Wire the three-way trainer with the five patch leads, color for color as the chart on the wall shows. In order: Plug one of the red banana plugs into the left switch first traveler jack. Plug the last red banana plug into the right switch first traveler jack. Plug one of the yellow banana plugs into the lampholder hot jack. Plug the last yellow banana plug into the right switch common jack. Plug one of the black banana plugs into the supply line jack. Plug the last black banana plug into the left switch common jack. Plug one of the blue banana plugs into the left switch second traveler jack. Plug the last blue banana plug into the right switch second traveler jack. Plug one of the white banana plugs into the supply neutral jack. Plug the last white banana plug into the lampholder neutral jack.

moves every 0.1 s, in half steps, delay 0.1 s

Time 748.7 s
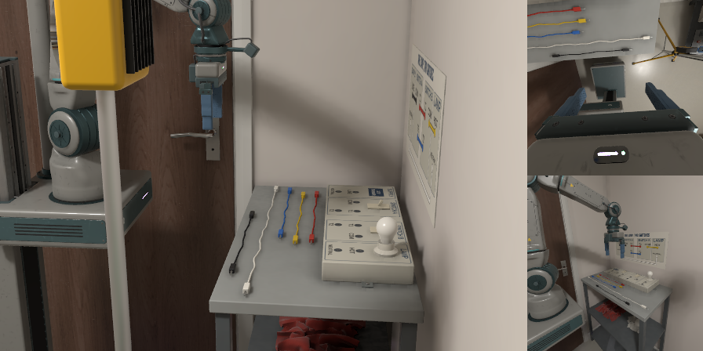C517 R472578601500600500490500400110e396494634

hold
B505500500
B517500500
B529500500
B532500500
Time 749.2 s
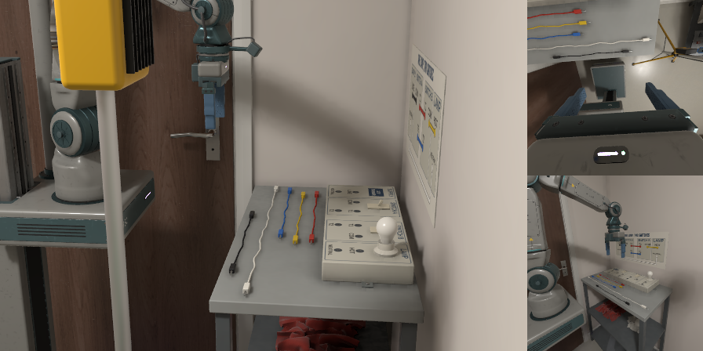C517 R478578600501600500490500400110e401494634

B522500500
hold
hold
hold
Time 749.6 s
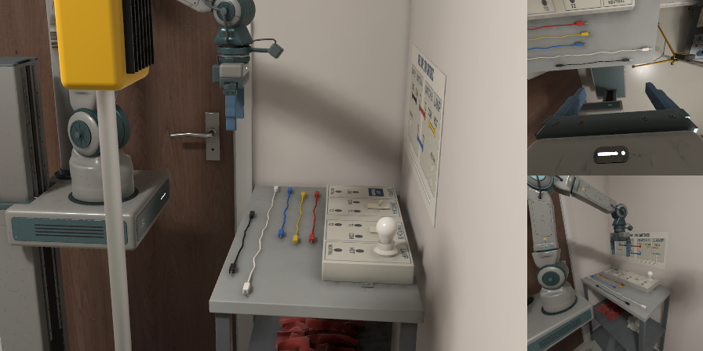C517 R483578600500600500490500400110e407494633

hold
hold
hold
hold
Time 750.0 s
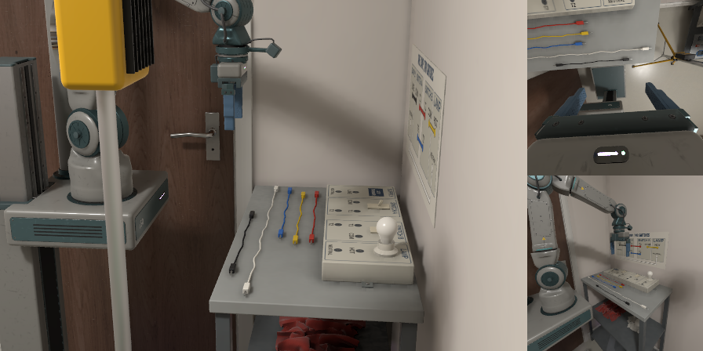C517 R483578600500600500490500400110e407494633

hold
hold
R500506500e500506500
R500516500e500516500
R500530500e500530500
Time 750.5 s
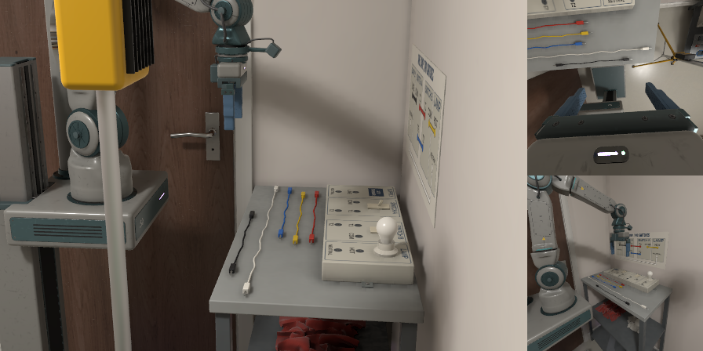C517 R483579600500600500490500400110e407496633

R500540500e500540500
R500548500e500546500
R500556500e502546499
R500552500e502544499
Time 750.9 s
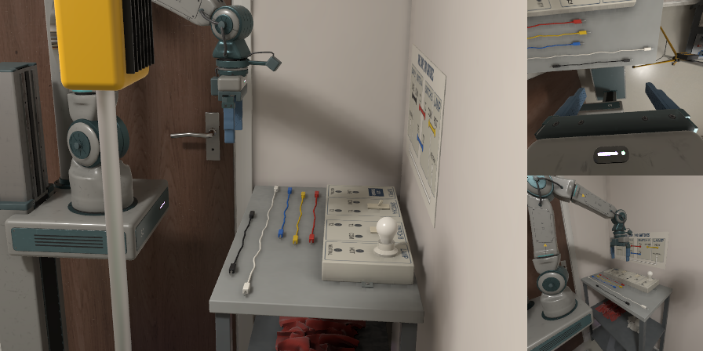C517 R484588600500600500490500400110e407504633

R500546500e500544500
R500542500e500544500
R500544500e500544500
R500542500e500544500
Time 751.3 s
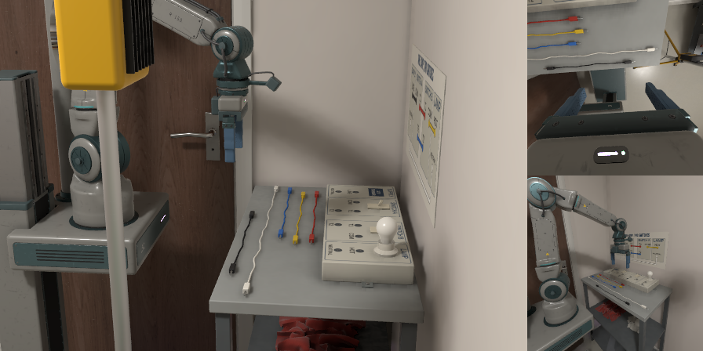C517 R483596600500600500490500400110e407511633

R500544500e500544500
R500546500e500544500
R500544500e500544500
R500542500e500544500
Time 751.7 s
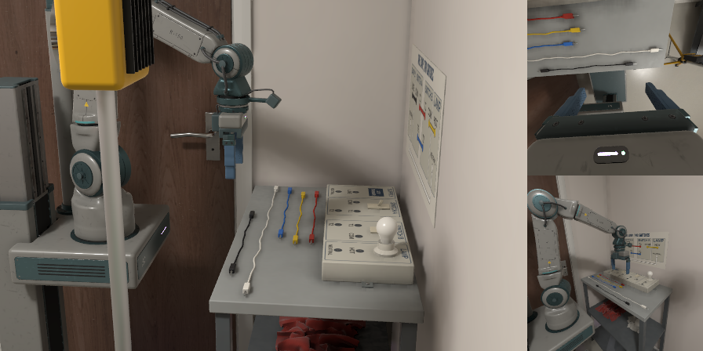C517 R484607600500600500490500400110e407522633

R500542500e500544500
R500544500e500544500
R500544500e500544500
R500542500e500544500
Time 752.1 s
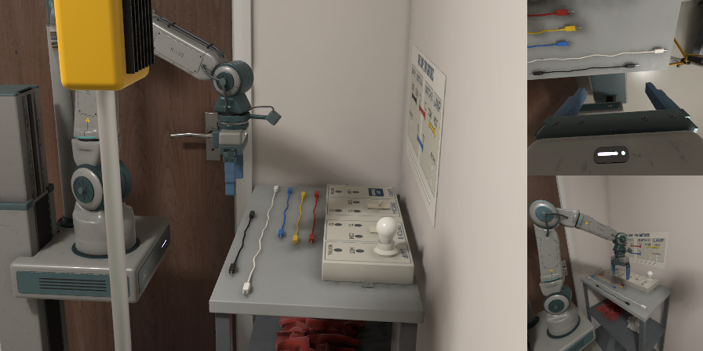C517 R484614600500600500490500400110e407529633

R498542499e500544500
R500542500e500544500
R500542500e500544500
R500536500e498544501
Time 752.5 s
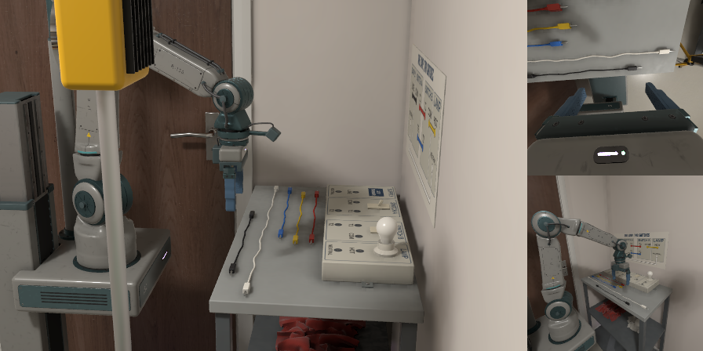C517 R483624600500600500490500400110e407540633

R500524500e497538503
R500512500e498522501
hold
hold
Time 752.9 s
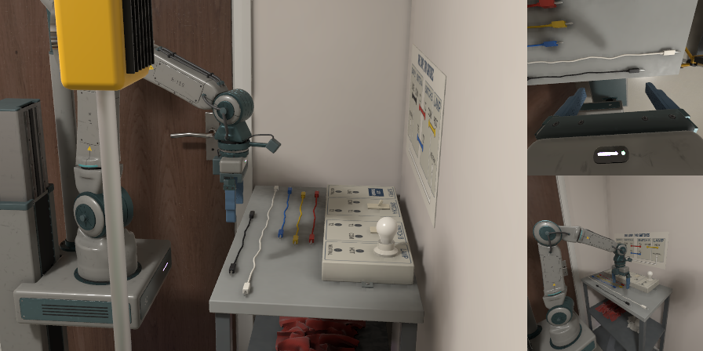C517 R483628600500600500490500400110e407545633

R506500514501506502496
R516500533500514506488
R530500558501522511500
R538500575502528515492
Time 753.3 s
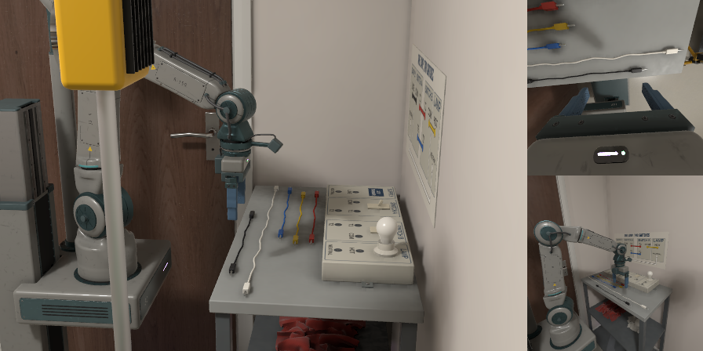C517 R485628604498600500484500401098e409545633

R543498586504534516500
R544500589506536516491
R544500591508536517500
R544500589508536515492
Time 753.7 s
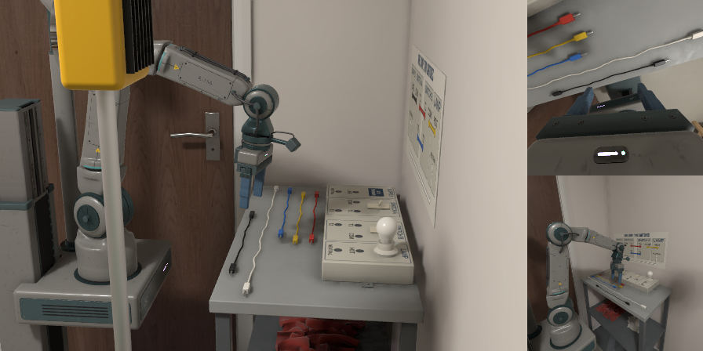C517 R494628621487599505462500408081e420546630

R544498589508536515500
R544498589511536513491
R544498589511534513500
R544498589511536513492
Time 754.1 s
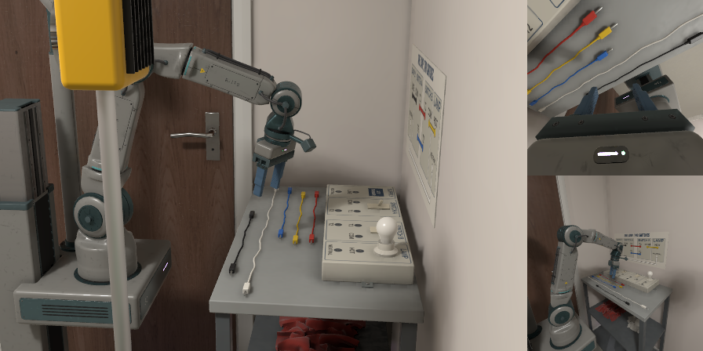C517 R503627639479597515440500420064e432549629

R544500589513536512500
R544502589513536512492
R543502586514536510500
R543504586514536510493
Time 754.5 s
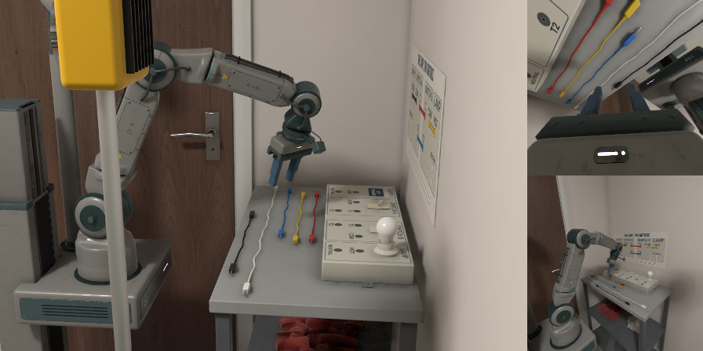C517 R511627655476593527424499435048e440553629

R543508584516536509500
R543510584517534507494
R541512584517534507500
R540514581517536505494
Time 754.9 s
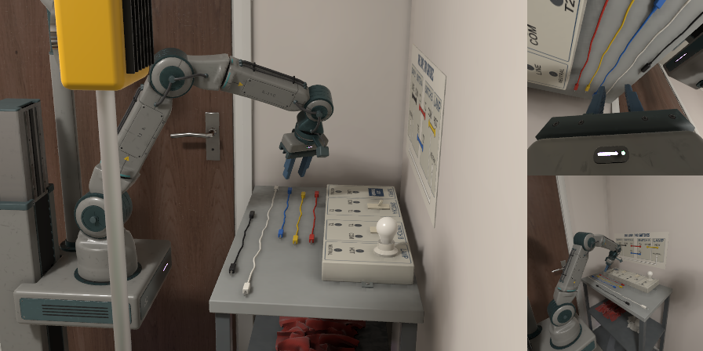C517 R519629672479588542411499455035e449557631

R541520579517536505500
R539522577518536503497
R538530575516536502500e522514504
R536536572516536502500e520512503
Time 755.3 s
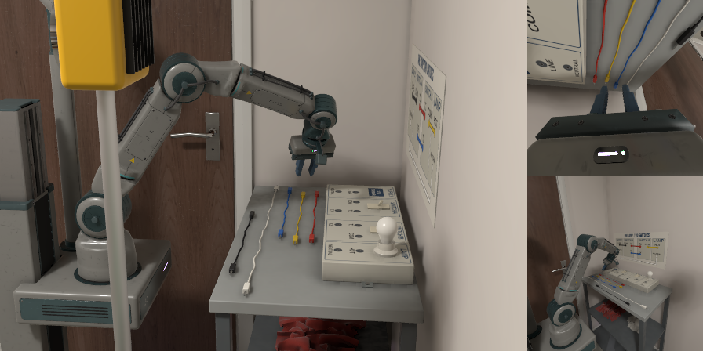C517 R528632689487582556402500478026e454560634

R535544568516536500500
R531548560517532498500
R521542543513526497500
R515530527509518498497
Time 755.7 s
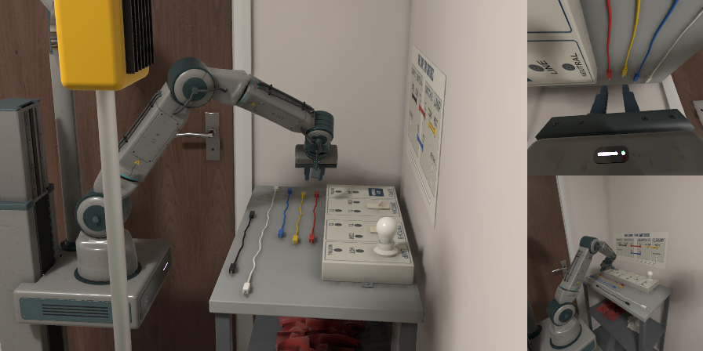C517 R535640703501575566400499502026e459563635

R507516512504510499497
R503508505
hold
R500500500
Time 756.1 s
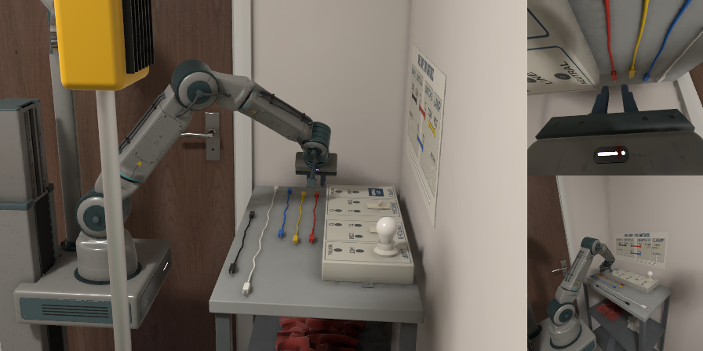C517 R537645706507572569401499511023e460564635

hold
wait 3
R501512511
R500526523500500500495
R501538534
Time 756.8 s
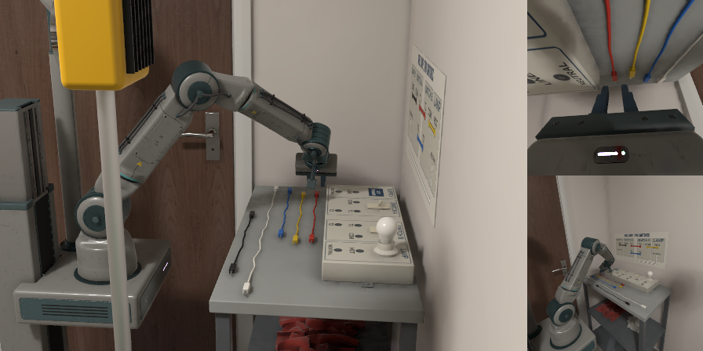C517 R537646708507572569401500511021e461564635

R501540535499500498500
R501538527
R502528517
R500516506
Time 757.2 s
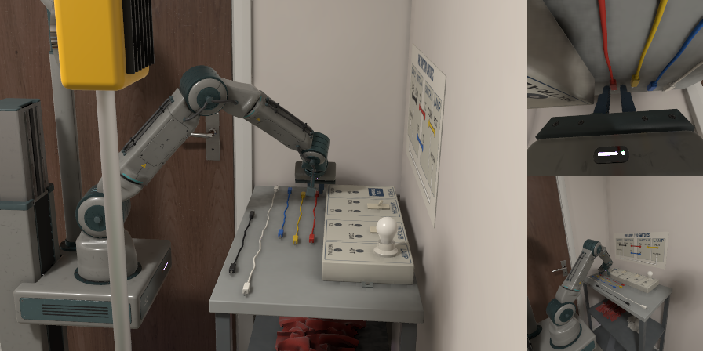C517 R537654714508572569401501511018e465568638

hold
hold
R501500498500500500482
hold
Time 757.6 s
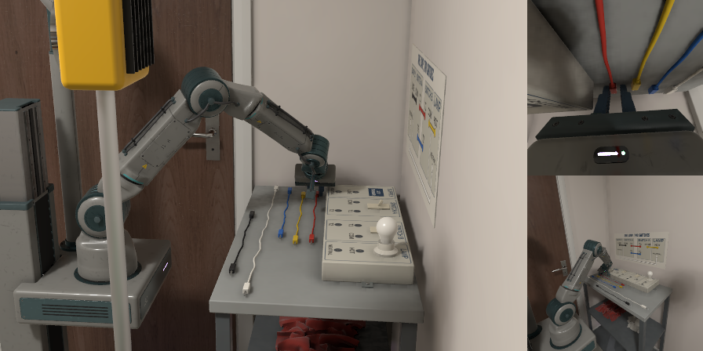C517 R537655714508572569401501511018e466569639

R500500500
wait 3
R499484496494490500500
R496468491483482502500
R496454484475476501500
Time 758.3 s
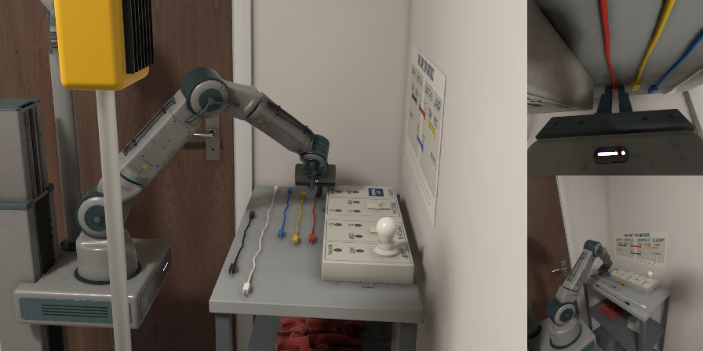C517 R537653714505574567400501507011e465568641

R493452481473474501500
R497454474471472498500
R498458470470470496500
R499464466470470496500
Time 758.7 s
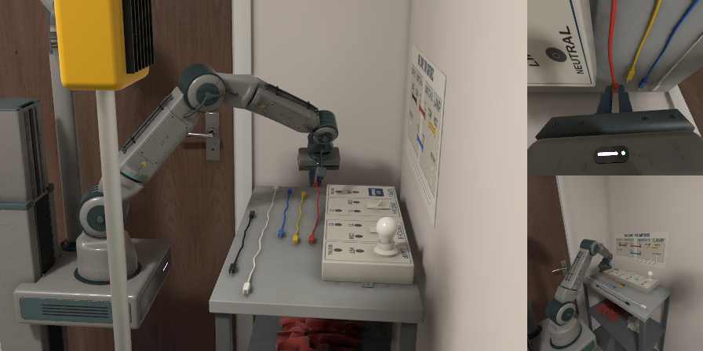C517 R536644709495586551401501488011e463567646

R502468463471470494500
R502472461473470493500
R503474459471470492500
R506476456472470490500
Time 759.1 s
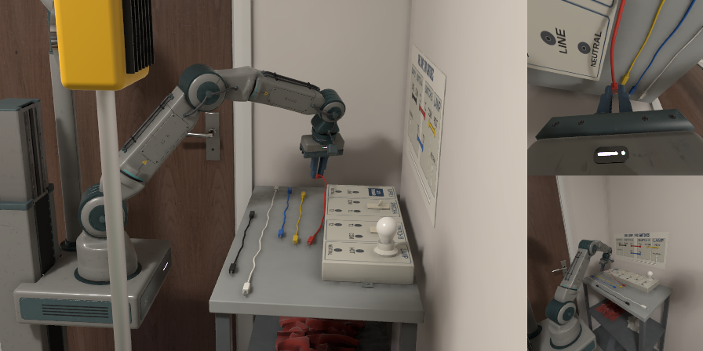C517 R536638703490594534405501470011e463567649

R506478454472472488500
R507480450475472487500
R507482450475470485500
R510486449475470485500
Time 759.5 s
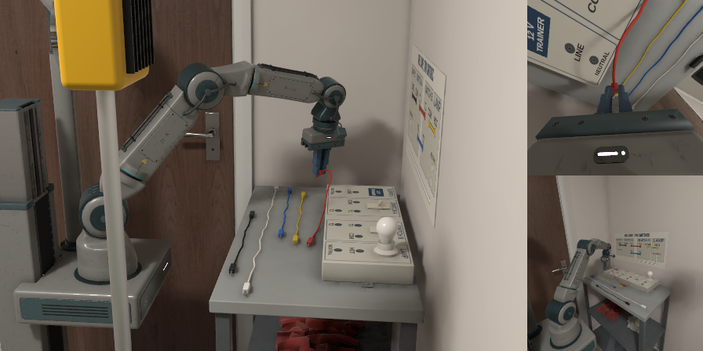C517 R537633694493599514413501452011e462567651

R508486446476470483500
R508488446476472481500
R511488445479472480500
R512490447479472480500
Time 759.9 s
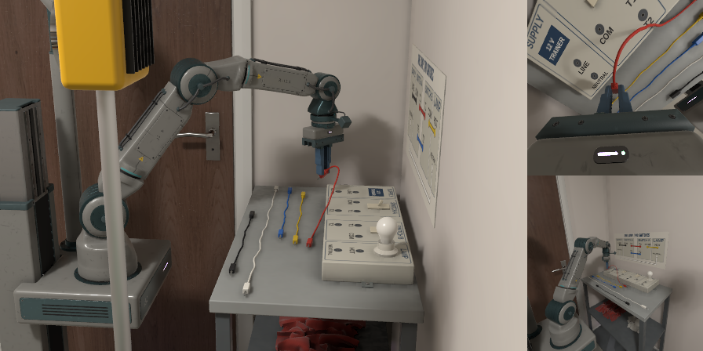C517 R539630682506600495426501433011e455562650

R513490445479470478500
R514490448481470478500
R514492448484470477500
R518494449484472475500
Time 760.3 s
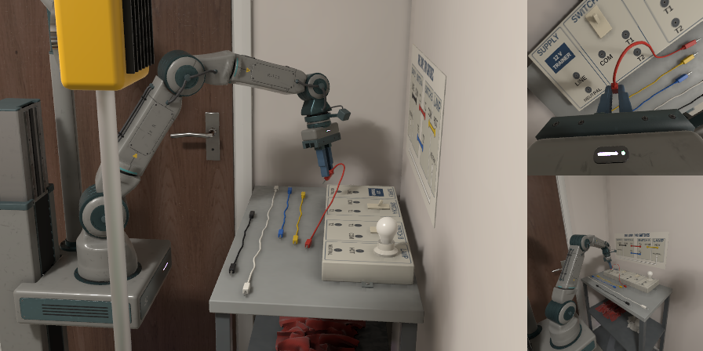C517 R542629672521597485440501420011e450558648

R518494451485472473500
R521496454486472474500
R525502455488470474500
R531506457488470474500
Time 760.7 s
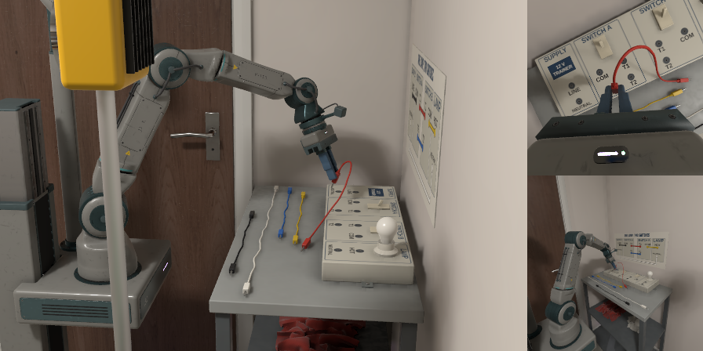C517 R546628661543588481459501409011e441553644

R533510461491472473500
R539516465491472471500
R540522467493472471500
R535524476496476476500
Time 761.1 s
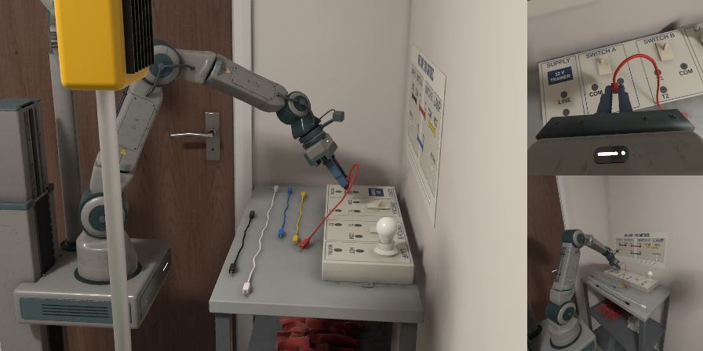C517 R552630654560578485476500403011e439552642

R526524482498482483500
R513516491
R505508497499496496500
R500504500
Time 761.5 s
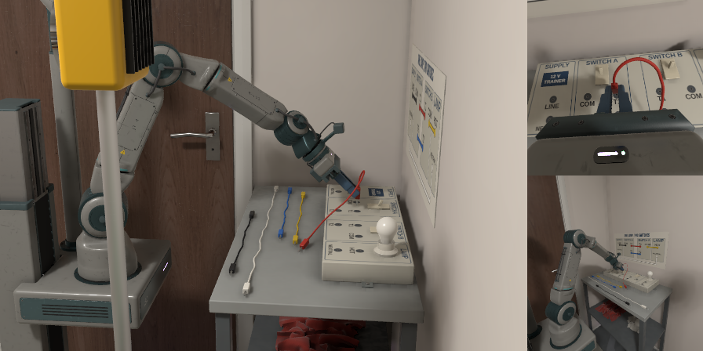C517 R558635650571570493489500401011e440553641

hold
hold
hold
hold
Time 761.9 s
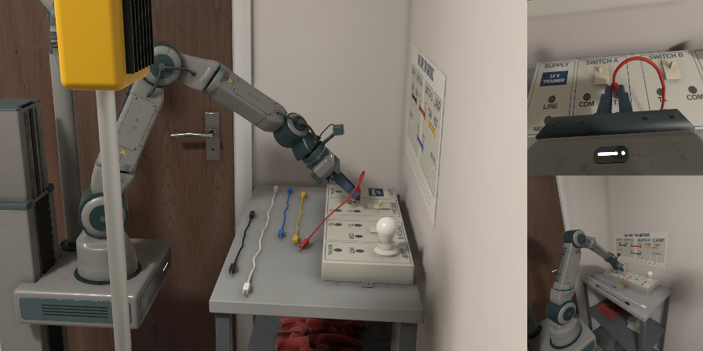C517 R558635650572569493490500401011e440553642

hold
hold
hold
hold
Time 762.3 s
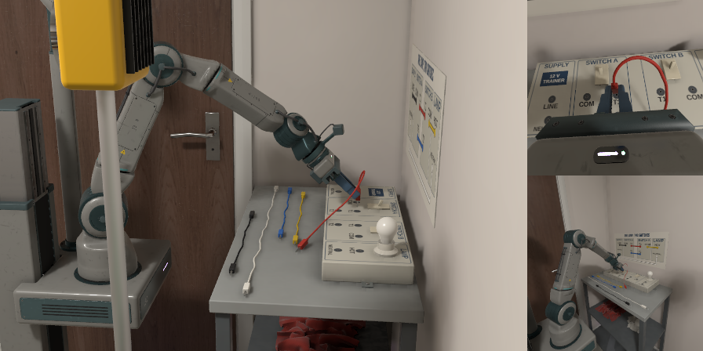C517 R558635650572569493490500401011e440553642

hold
hold
hold
R498506499
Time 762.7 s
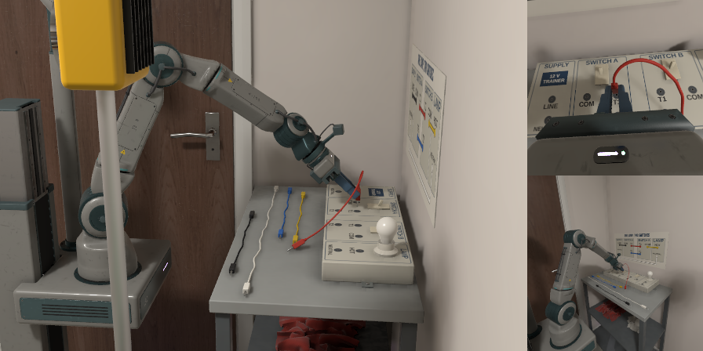C517 R558635650572569493490500401011e440553642

R498514499
R498518499
R500520500
R501524498
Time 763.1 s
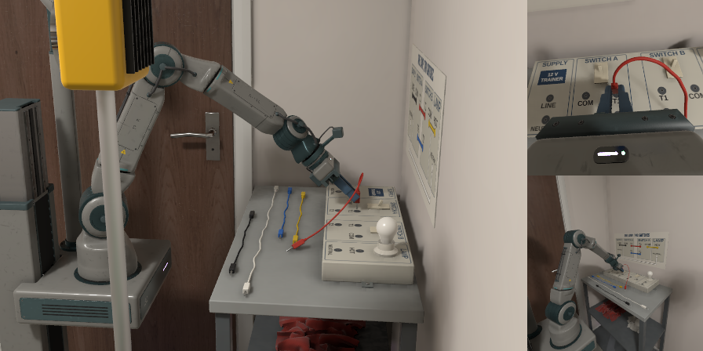C517 R558637650572569493490500401011e441553643

R500532500
R498536501
R499538502
R499532502
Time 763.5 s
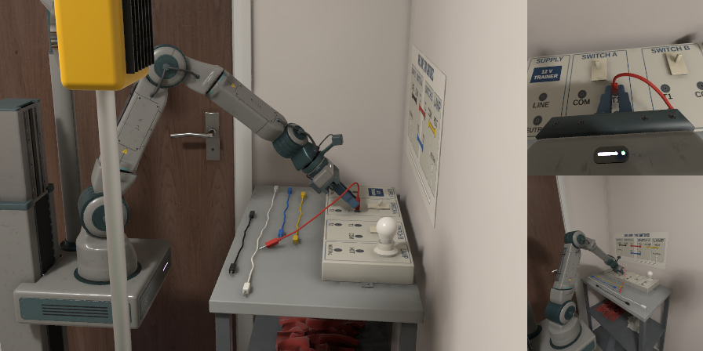C517 R558642650573568493490501401011e443554648

R500522500
R500512500
R500500500
R500498500
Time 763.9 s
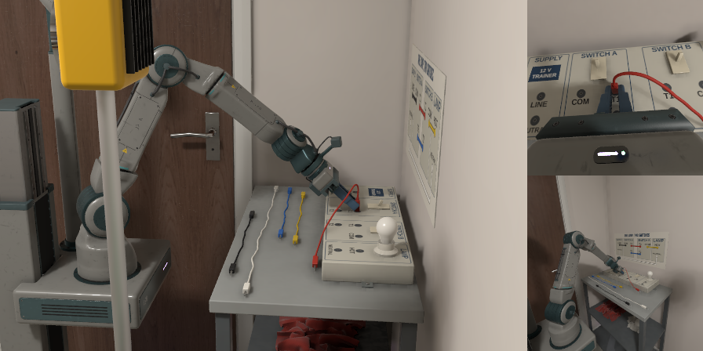C517 R558643650573568493490500401011e443555648

hold
hold
R498498499500500500513
hold
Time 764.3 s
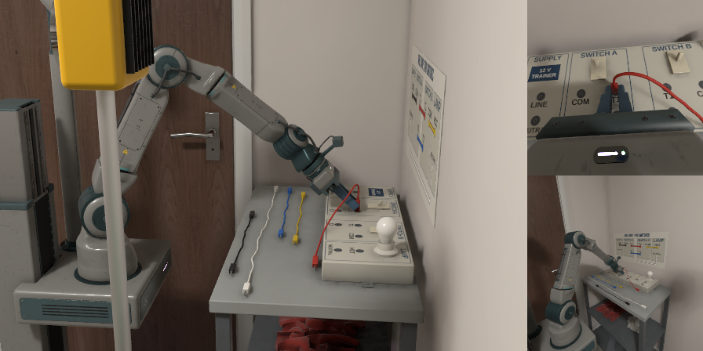C517 R558642650572569493490500401016e443554646

hold
R500500500
R498498499
R489486501501496504500
R477474500500492506500
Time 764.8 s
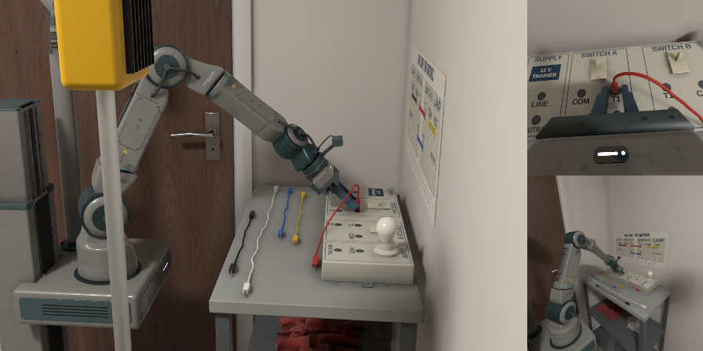C517 R558642650572569493490500401024e443554646

R465460491501484511500
R458458486500476515500
R460460472500472516500e460486435
R464470463499468518500e469492452
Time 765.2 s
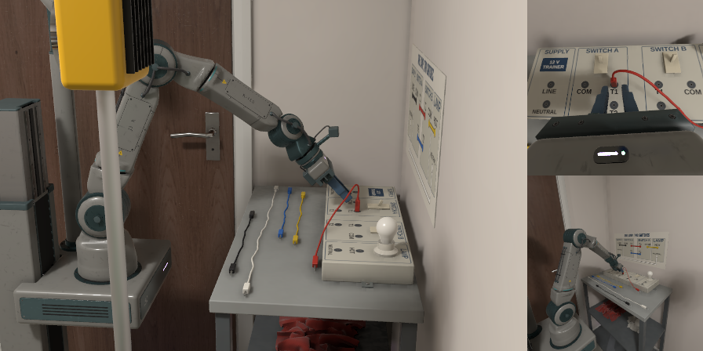C517 R550635648566575501502500400024e435550631

R470480459499466520500e482496458
R474486451499464520500
R475490448497464520500
R477490448495464519500
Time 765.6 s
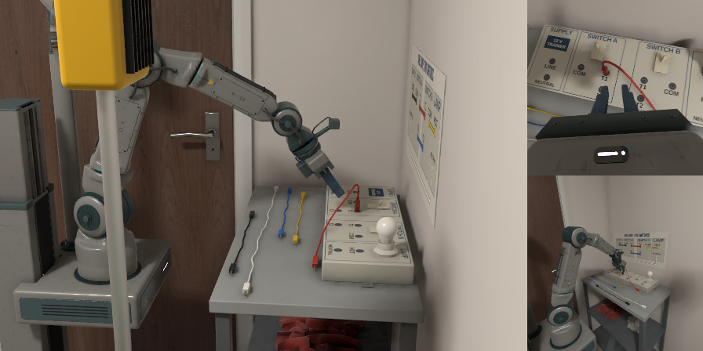C517 R545631641555582512522500402024e432550625

R479492447493464519500
R480494445490464520500
R480498443490464520500
R480498443489466518500
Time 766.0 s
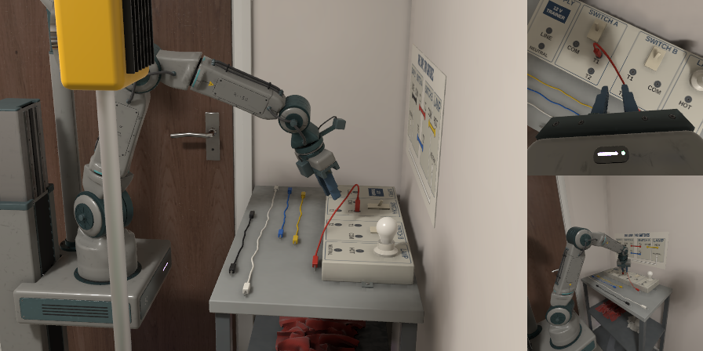C517 R540629630539590520546500411024e434551617

R480500445487466517500
R481502447487466517500
R483504450486464515500
R483508448486466515500
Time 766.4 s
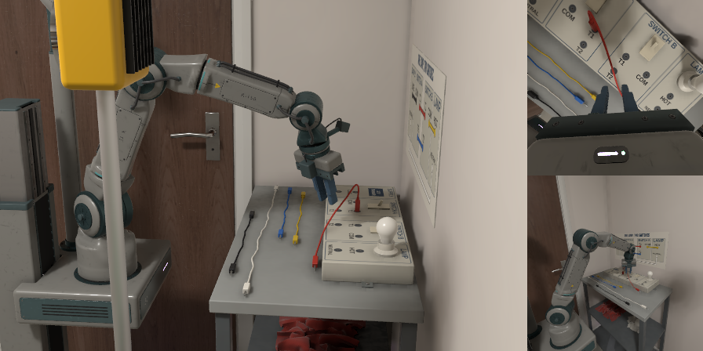C517 R536629618521596520568501427024e439555610

R481508449484466512500
R484512452484466512500
R484516454482466512500
R485520456482466512500
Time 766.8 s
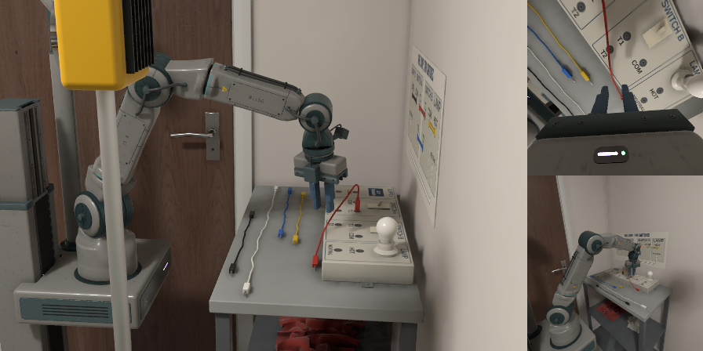C517 R533631608508599513584500445024e443558607

R484524458481464509500
R486528461481464509500
R487534465479466507500
R488538468480466505500
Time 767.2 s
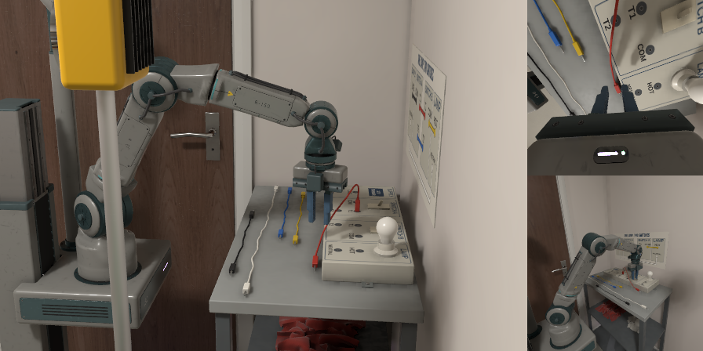C517 R530636599499600501595501468024e445559606

R489538472482470504500
R493534479485476502500
R497524489489484501500
R497512495
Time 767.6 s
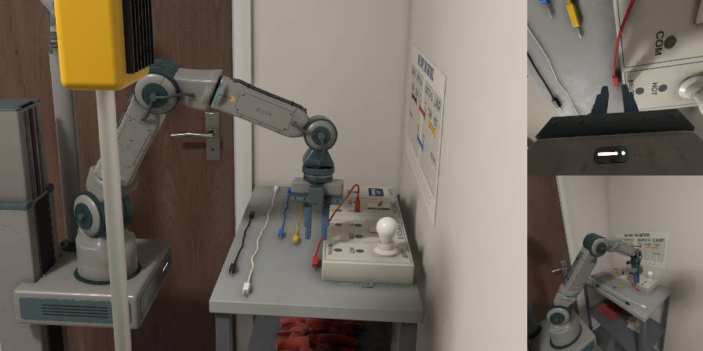C517 R528643594498599490599500485024e445560606

R499504498498498499500
hold
hold
R505496514500508500500
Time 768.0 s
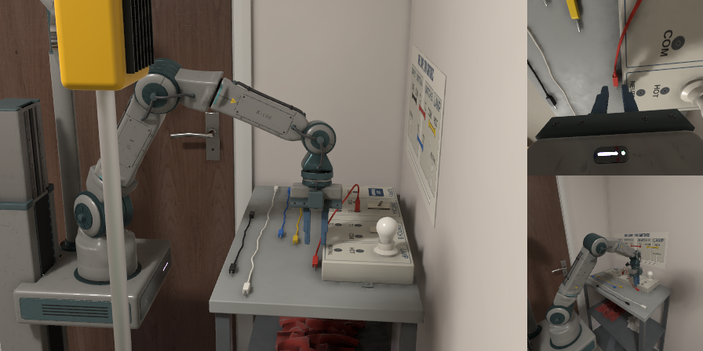C517 R528644594499599487599500489024e445560606

R511494530502518501500
R515492545502528501500
R517494550502534501500
R519494553502536499500
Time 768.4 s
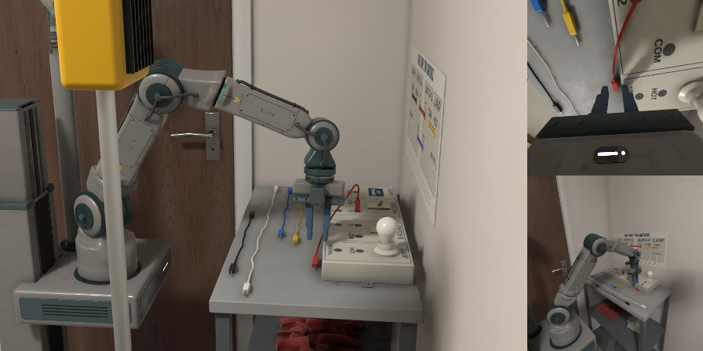C517 R529643599497599488598500478024e447560608

R520498555502536499500
R519502553502536499500
R519506551502536499500
R518508542502530499500
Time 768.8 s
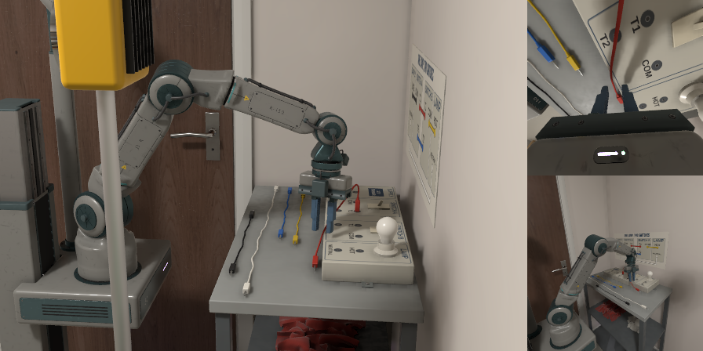C517 R534643611495599491587500451024e453562613

R514508533502522501500
R507506519502512501500
hold
hold
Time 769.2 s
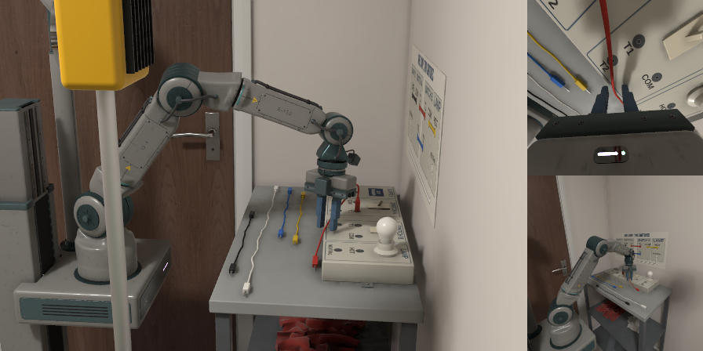C517 R536644617494600493580500440024e455563614

R500500500500500500476
hold
hold
hold
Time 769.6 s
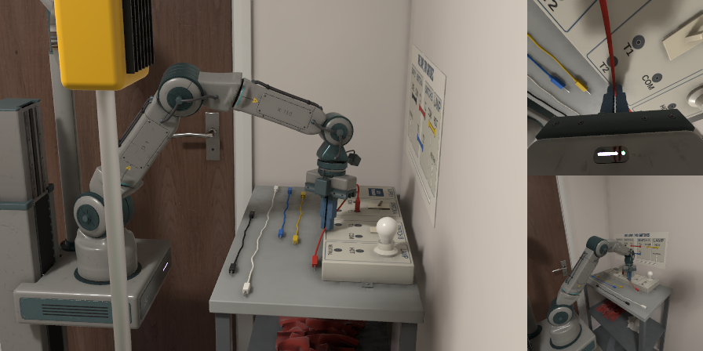C517 R536644617494600493580500440003e455563614

hold
hold
R488496507501510498500
R475492516501520498500
R464492525500530500500
